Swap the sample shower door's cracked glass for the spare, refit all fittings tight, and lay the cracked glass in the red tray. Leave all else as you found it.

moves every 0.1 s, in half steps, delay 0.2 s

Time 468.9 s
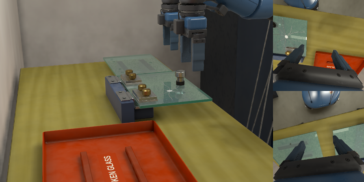C517 R531580648500600500518500402094e601541683 L537569526500600500518500402094e603533565

hold
B502501500
B506504501
B511508502
B517512503
B522515503
B526517504
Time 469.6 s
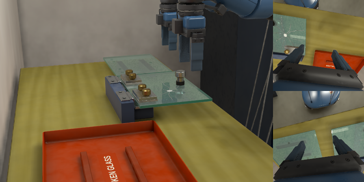C517 R529580645500600500519500402094e598541680 L535568523500600500519500402094e601533562

B530520504
B532521504
R500500500 B533522505
B532522505
B532522505
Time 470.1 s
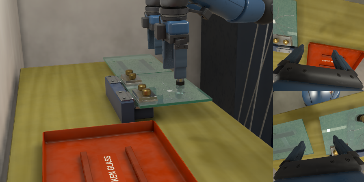C517 R515580629500600500520500402094e585541667 L522569507500600500520500402094e589533549

B531521505
B528519504
B525517503
B520514503
B516510503
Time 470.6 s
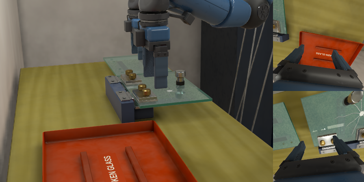C517 R500580611500600500522500402094e569541651 L510569490500600500522500402094e576533533

B510507502
B505503501
hold
hold
hold
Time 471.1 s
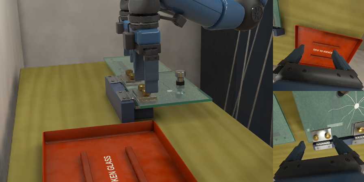C517 R495580605500600500523500403094e563541643 L506569484500600500523500403094e570533526

hold
hold
R498500496500504500460 L500504510500506500460
R499502494500508500460 L500504526500516500460
R502502494500514500460 L500504544500524500460
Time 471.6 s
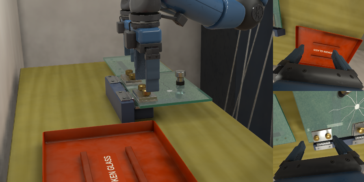C517 R495580605500600500522500403094e563541644 L506569484500600500522500402094e570533526

R502502491500518500500 L502504558500532500500
R500502490500520500460 L503506564500534500460
R502502488500520500469 L501508562500534500463
R500504487500518500500 L501510560500534500500
R499506486500518500500 L501508560500534500500
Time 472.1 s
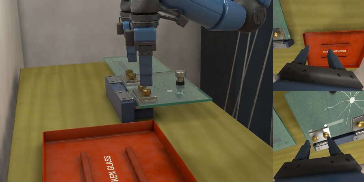C517 R495581603500600500507500400054e562541643 L506571499500600500495500400055e573536532

R501504486500520500500 L501508560501536498500
R502504488500522500500 L501508560501536498500
R502506491500522500500 L501508562502534501500
R502506491500520500500 L501508562502534501500
R500506490499520502500 L502508561500534500500
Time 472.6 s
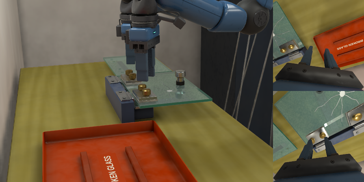C517 R495583599500600500487501401040e561540641 L506573515500600500462500408040e578539539

R500506490499520502500 L501508560500534500500
R502506491500520500500 L499508561500534500500
R501506493500520500500 L499508561500534500500
R499506494500520500500 L501508560502534501500
R499506494500520500500 L502510558503534500500
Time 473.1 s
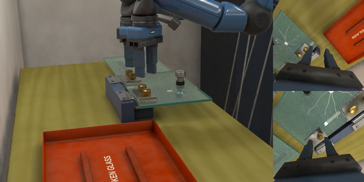C517 R496584597500600500468500405040e561540641 L506576533500600499433499425040e582540544

R501508496500520500500 L503518551501534498500
R501508496500522500500 L502526542500534500500
R500508497500522500500 L499532533500536500500
R501508498500518500500 L500538523500534500500
R500506500500514500500 L498536512502526501500
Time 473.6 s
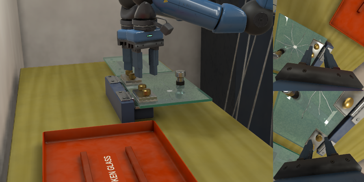C517 R496587595500600500449500414040e561540640 L506581547500600499412500452040e584541547

R500504500500510500500 L499528504502518501500
R500502500500506500500 L502514501500510500500
hold
hold
L500500500
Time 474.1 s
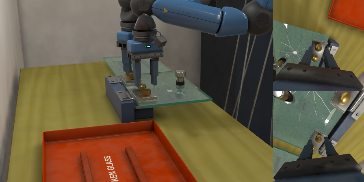C517 R496588595500600501440501420040e561540640 L506588549500600500405500469040e585541548

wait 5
R502498501
hold
hold
hold
R501512498 L501512498
R500526497 L501524498
R501530498 L501530498
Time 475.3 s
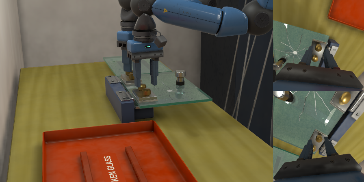C517 R496588596500600501441501420040e561540640 L506588549500600500405500469040e585541548

R500526500499500502473 L501528498500500500473
R500516500 L502516501
hold
hold
hold
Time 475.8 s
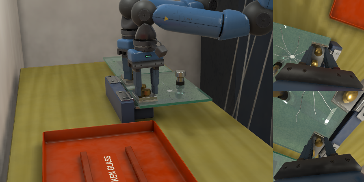C517 R496595595500600500441500420032e561540641 L506595549500600500405500469040e586541548

hold
hold
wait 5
R502498501500454500500 L502498501500454500500
R502498501500408500500 L502498501500408500500
R502498501500392500500 L502498501502394501500
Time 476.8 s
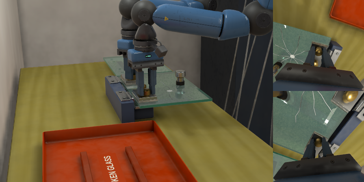C517 R496595595500600500441500420025e561540641 L506595549500600500405500469025e586541548

R502498501500392500500 L502498501500392500500
R502498501500392500500 L502498501500392500500
R502498501500392500500 L502498501500392500500
R502498501500392500500 L502498501500390500500
R502498501500392500500 L502498501500392500500
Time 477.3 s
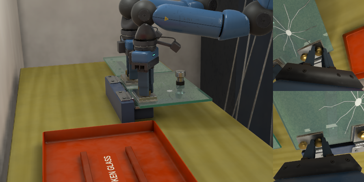C517 R496595595500600500533500406025e562540641 L506595549500600500472500404025e586541548

R502498501500392500500 L502498501500392500500
R503498500500392500500 L502498501500392500500
R503498500500392500500 L502498501500392500500
R503498500500390500500 L502498501500392500500
R503498500500390500500 L502498501500392500500
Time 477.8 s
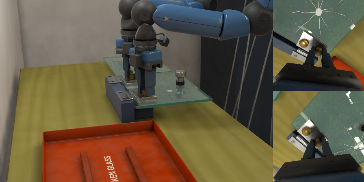C517 R496595595500600500598500481025e561540641 L506595549500600500569500428025e586541548

R503498500500392500500 L502498501500392500500
R503498500500392500500 L502498501500392500500
R503498500500392500500 L502498501500392500500
R503498500500392500500 L502498501500392500500
R503498500500392500500 L502498501500392500500
